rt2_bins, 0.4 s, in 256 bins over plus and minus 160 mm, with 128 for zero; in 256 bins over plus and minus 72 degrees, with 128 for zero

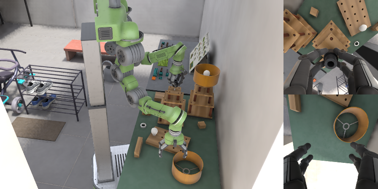R 251 -514 228, 0 0 -100, 98 -21 0, 104, tips 18 -60 147, 18 60 147, -18 60 146, -18 -60 147. L 411 -3 308, 0 1 -100, -92 -38 0, 12, tips 20 13 145, 18 -14 145, -18 -14 145, -18 15 145. Base. Camera -66 -1324 1228, 15 79 -59, 98 -18 1

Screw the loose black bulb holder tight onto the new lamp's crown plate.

0 128 128 128 128 128 128 42 128 128 128 128 128 128 128 128 128 128 128 128 127 127 121 128 128 128 255 128 128 128 129 128 128 129 128 127 129 128 128 128 128 128
